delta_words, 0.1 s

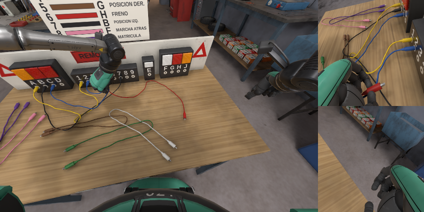R 345 312 302, -16 97 20, 77 0 64, 13, tips 17 27 106, 17 67 107, 6 44 74, -9 40 66, -21 39 59. L -244 366 396, -3 93 36, 83 -18 52, 0, tips 18 -35 106, 19 -56 108, 6 -45 62, -10 -42 56, -22 -41 51. Base. Head 0 46. Camera 452, 0 79 61, 100 0 0

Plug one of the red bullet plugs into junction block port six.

R right 0 close 1i500500500m500500500r500500500l500500500 L right 6 down 9 away 20 tipaway 2 cw 17 tipright 1 close 1t502480488i504519487m500501501r500501501l500500500 B500500500
